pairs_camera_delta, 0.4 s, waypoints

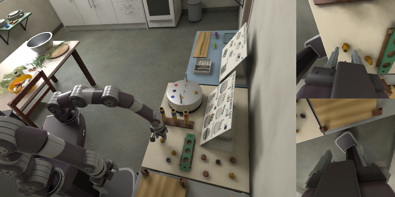R -173 370 848, 21 64 74, -38 75 -54, 94. L 84 250 1193, 20 64 74, 83 30 -48, 42. Base. Camera 1116, -21 -64 -74

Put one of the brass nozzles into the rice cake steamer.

R: position x=+0 y=+0 z=+0 | L: position x=+5 y=+15 z=+18 rotation rx=+0.0 ry=+0.1 rz=-0.1
